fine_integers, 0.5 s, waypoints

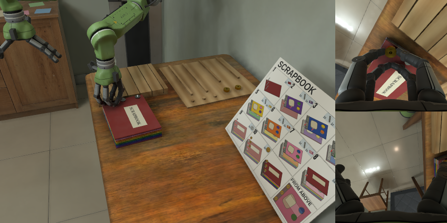R 548 -299 198, 0 0 -100, -7 100 0, 126, tips 18 -100 127, 18 103 129, -18 101 129, -18 -103 128. L 583 -16 59, -1 -1 -100, -82 57 0, 18, tips 19 15 146, 18 -18 146, -18 -4 145, -18 6 145. Base. Camera 1448 226 654, -81 -3 -59, -4 100 0
54838,-29947,19770,-1171,31361,-33,12610,1846,-9980,12747,1842,10285,12877,-1842,10117,12932,-1842,-10254,12835,58301,-1596,5892,14570,-27722,9,1784,1915,1547,14604,1842,-1837,14605,-1842,-404,14459,-1842,596,14451,0,0,0

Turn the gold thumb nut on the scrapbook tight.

54848,-29929,19763,-1211,31444,-66,12610,1846,-10061,12668,1842,10278,12884,-1842,10186,12885,-1842,-10248,12843,58544,-2015,5624,11114,-29376,-88,384,1858,-528,13621,2042,1067,13302,-1842,1975,13063,-1842,-1700,13060,-7,4,-1
